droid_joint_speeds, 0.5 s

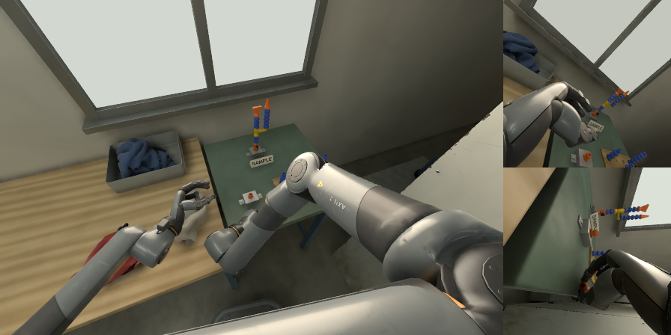R joints 68 7 -128 84 51 -105 121, 414 -112 820, -10 -74 -66, 95 -28 17, 1, tips 15 31 124, 25 63 124, 6 35 77, -13 41 67. L joints -6 45 -28 108 -163 -3 -78, 488 68 995, 34 -92 -18, -94 -35 0, 33, tips 17 -22 124, 26 -72 125, 6 -72 125, -13 -40 67. Torso joints 792. Base. Head -10 51. Camera 125 -13 1542, 62 -11 -78, -17 -98 0

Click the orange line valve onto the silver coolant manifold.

[0.00, 0.00, 0.00, 0.00, 0.00, 0.00, 0.00, 1.00, 0.006, 0.030, -0.006, -0.001, -0.013, -0.002, 0.000, 0.000, 0.000, 0.000, 0.000, 0.000, 0.00, 0.00, 0.00, 0.00, 0.00, 0.00, 0.00, 0.65, 0.000, 0.000, 0.000, 0.000, 0.000, 0.000, 0.000, 0.000, 0.000, 0.000, 0.000, 0.000, 0.000, 0.000, 0.000, 0.000, 0.00, 0.00]
